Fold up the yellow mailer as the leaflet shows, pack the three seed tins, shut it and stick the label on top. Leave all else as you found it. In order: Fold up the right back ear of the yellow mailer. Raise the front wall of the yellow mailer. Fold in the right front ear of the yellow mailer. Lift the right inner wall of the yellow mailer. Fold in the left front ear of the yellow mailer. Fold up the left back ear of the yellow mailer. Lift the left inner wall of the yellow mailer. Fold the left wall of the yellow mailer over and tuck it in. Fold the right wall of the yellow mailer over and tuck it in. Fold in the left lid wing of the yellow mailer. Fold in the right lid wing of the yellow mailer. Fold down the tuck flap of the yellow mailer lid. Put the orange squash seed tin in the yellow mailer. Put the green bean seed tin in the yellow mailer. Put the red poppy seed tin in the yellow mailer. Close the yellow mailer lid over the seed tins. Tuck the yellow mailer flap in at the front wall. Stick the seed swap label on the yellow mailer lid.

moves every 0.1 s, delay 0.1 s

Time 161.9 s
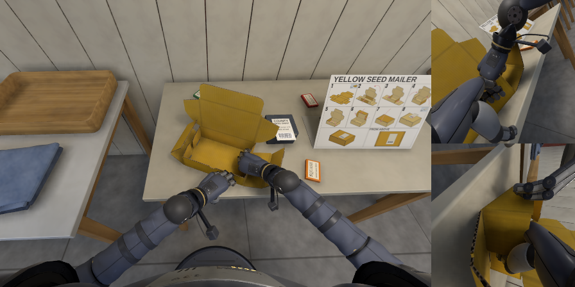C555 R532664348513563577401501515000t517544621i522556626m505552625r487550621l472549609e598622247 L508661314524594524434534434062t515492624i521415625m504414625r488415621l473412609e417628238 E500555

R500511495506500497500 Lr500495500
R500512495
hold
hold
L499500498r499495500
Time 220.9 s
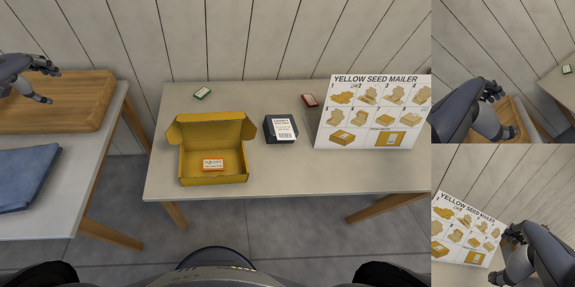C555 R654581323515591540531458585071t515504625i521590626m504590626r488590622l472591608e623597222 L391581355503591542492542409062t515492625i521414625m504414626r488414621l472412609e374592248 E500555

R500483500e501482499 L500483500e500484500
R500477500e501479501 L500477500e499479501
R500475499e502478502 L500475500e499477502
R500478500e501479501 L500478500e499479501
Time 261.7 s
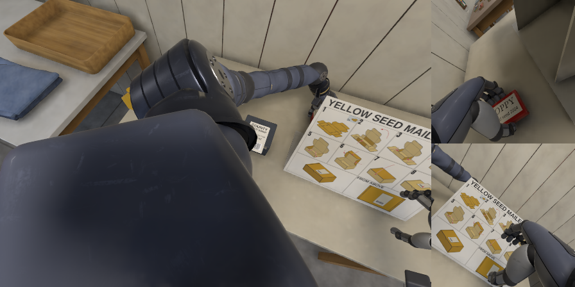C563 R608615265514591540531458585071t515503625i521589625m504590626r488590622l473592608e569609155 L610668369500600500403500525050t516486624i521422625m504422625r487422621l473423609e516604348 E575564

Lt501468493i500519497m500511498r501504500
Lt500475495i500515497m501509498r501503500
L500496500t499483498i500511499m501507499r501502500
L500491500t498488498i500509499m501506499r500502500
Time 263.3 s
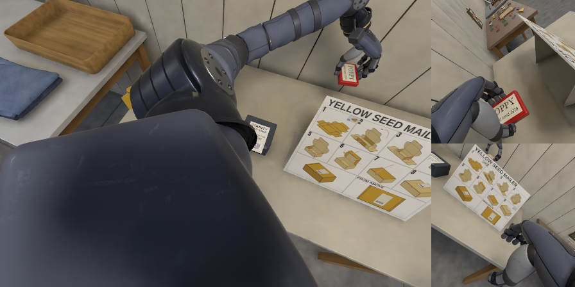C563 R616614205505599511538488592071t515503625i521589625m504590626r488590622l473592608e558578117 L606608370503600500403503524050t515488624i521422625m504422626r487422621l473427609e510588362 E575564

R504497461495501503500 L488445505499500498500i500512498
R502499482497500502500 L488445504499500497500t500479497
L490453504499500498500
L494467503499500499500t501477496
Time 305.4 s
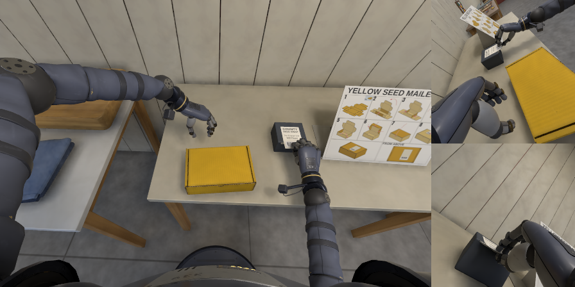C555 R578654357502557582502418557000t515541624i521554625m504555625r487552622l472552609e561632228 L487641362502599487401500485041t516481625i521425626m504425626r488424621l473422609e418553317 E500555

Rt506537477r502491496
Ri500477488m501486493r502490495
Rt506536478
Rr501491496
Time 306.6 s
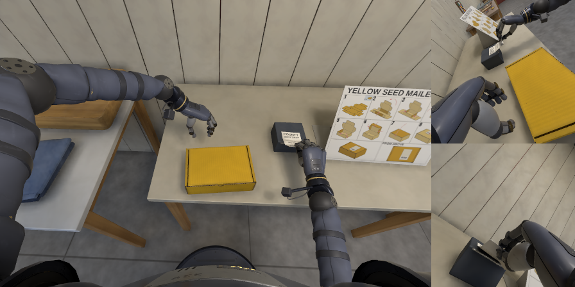C555 R578648352502558582502418558000t516545622i522554625m504553625r489544619l472551609e566630221 L487641362502599487401500485041t516481625i521425626m504425626r488424621l473422609e418553317 E500555

R500461497492500501500 L500501501
R499457497491500501500t503532480i497476487m499487493r500500501
R499456497491500501500
R499468498493500500500
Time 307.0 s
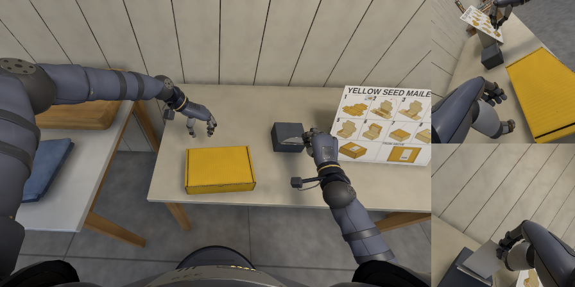C555 R577629349502567574502426567000t516545622i522554625m506554625r488545619l472551609e596620220 L487641362502599486401500485041t516481625i521425626m504425626r488424621l473422609e417553317 E500555

R499487499
R500498500
hold
Lt499498500i500503500m500501500r500501500
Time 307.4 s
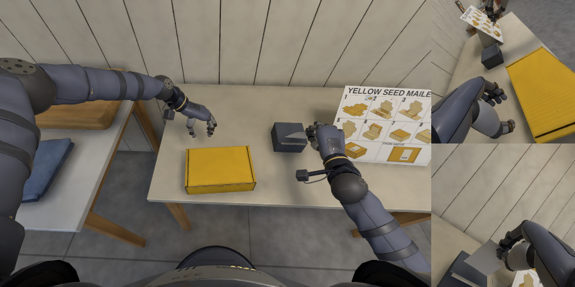C555 R577623348502571571502429571000t516545622i521554625m506554625r488545620l472551609e609613223 L487641362502599486401500485041t516481625i521425626m504425626r488424621l473422609e418553317 E500555

R485501497501499499500 L492501487502499500500t499490500i500511500m500510500r500509500l500509500
R461502492503498498500 L478504466506496499500t500487500i500514500m500512500r500512500l500512500
R445501489505498498500e458526492 L467504452509494498500t500488499i500508499m500513499r500512500l500512500
R440500487506497498500t504531481m499486492e451524491 L464502448509494498500t500495499i500506499m500506499r500505500l500505500
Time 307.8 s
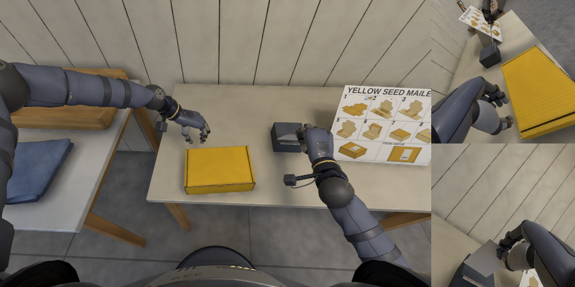C555 R566624346502569573500427569000t516545622i521554625m506554625r488545620l472551609e601617222 L480642352503600493402501481021t515471625i521436626m504435626r488434622l473432609e409549313 E500555

R441501488506497498500e447521488 L474501461506495498500t500500499m499500500r500504500l500504500
R444503489506497498500e444516486 L489501480503498499500t501492498i500506499m500500499
R446505490506497499500e453510489 L498502494t500498500i500501500m500502500
R444505489505497499500e472506497 Lt501492498i500504499m500503500r500501500l500501500
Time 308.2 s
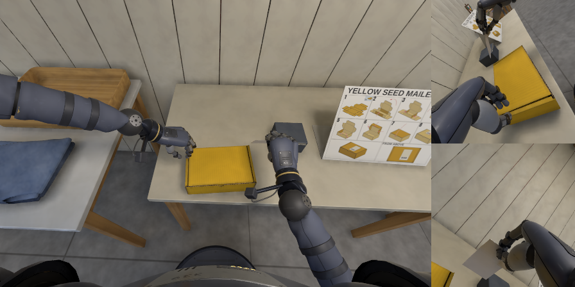C555 R541625341501561579495421561000t516545622i521554625m509554625r488545620l472551609e579627218 L472643339505600502403506476010t516465623i521442625m504438625r488439622l473437609e396542305 E500555

R443503488505497498500e490505509 L500500500t502482493i499510496m500507498
R444504488505497498500e501505521 Lt500499500i500501500m500500499
R448512491504498499500m496485492e504506529 Lt500494498i500503499m500501499
R454522495e501506534 Lt499510504i500495502m500497502
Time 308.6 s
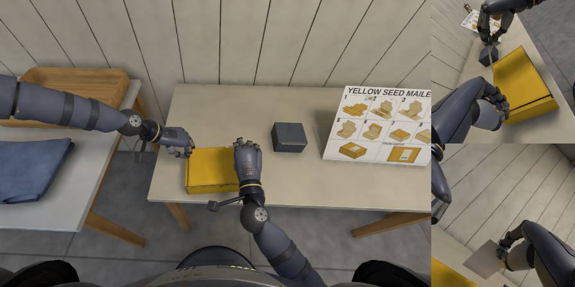C555 R518626336499556583491417555000t516545622i521554625m509554625r488545620l472551609e572629221 L472643339505600501403505476000t516456621i521445624m504443623r488440622l473438609e396542305 E500555

R469519498e499504526 Lt499508503
R487508499e500502511 Li500496501
hold
hold
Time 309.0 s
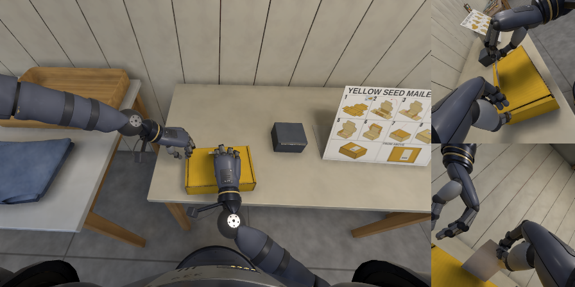C555 R504633335499554584491416554000t516545622i521554625m508554625r488545620l472551609e571631231 L472643339505600501403505476010t515465624i521441625m504440625r488440622l473438609e396542305 E500555

Rt504531482m497484491
hold
R500501501
R500501501i498475486m501486492
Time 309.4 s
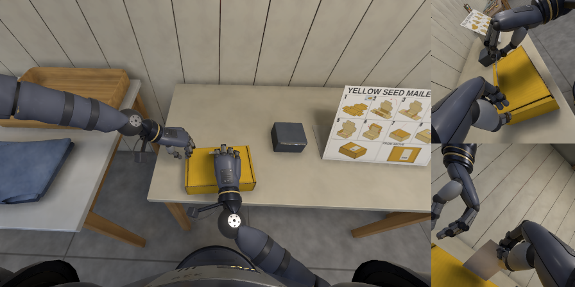C555 R504633335499554584491416554000t515545622i521554625m504553625r488545620l472551609e571631231 L472643339505600501403505476010t515465625i521441625m504440625r488440622l473438609e396542305 E500555

hold
Rm502488493
hold
hold
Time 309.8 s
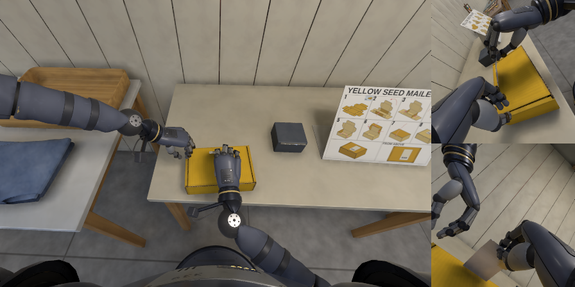C555 R504633335499554584491416554000t515545622i521554625m501553625r488545620l472551609e571631231 L472643339505600501403505476010t515465625i521441625m504440625r488440622l473438609e396542305 E500555

R498501503
R497502505
R498505502
R500508496499500500500t505530483
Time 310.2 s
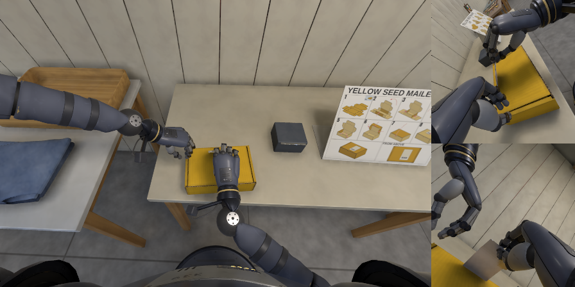C555 R504634336499554584491416554000t515545622i521554625m502553625r488545620l472551609e570632232 L472643339505600501403505476010t515465625i521441625m504440625r488440622l473438609e396542305 E500555

R501510492498500500500
R501511490496500500500
R501512490494500500500
R501511492494500499500
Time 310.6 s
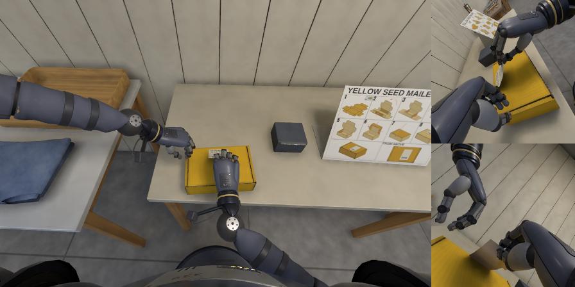C555 R504638333499558581491419558000t515545623i521554625m502553625r488545620l472551609e571631230 L472643339505600501403505476010t515465625i521441625m504440625r488440622l473438609e396542305 E500555

R500511494493500499500t504530483m503487492e501499497 L502501500
R500511495493500500500e503500501 L505503501
R500509497494500500500e504500504 L510506502
R501507499494500500500e503500505 L515508503
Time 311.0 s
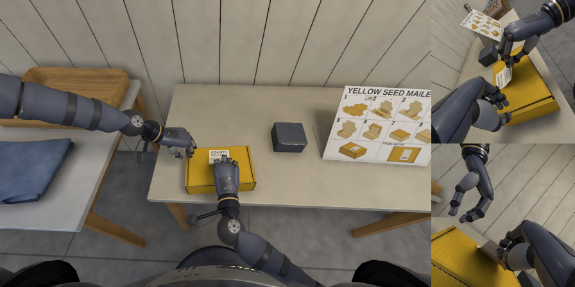C555 R504643330499565576490425565000t515545623i521554625m501553625r488545620l472551609e572631228 L473643339505600501403505476010t515465625i521441625m504440625r488440622l473438609e397542306 E500555

R500506499495500500500e501500503 L517509503
R500505499495500499500t503529483i498474485 L516509503
R500503499 L510505501
hold
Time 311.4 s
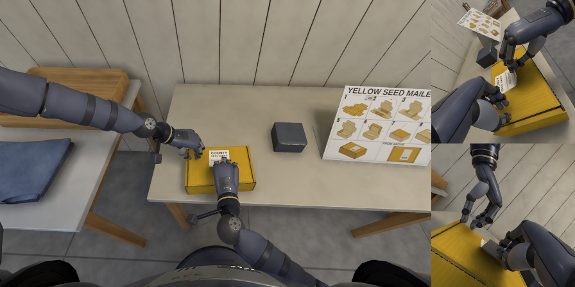C555 R504646329500572570489431571000t515545623i521554625m501553625r488545620l472551609e572631229 L480647340505600501403505476010t515465625i521441625m504440625r488440622l473438609e403545310 E500555

hold
hold
L513500502
Rt502529484m504486492 L526501504
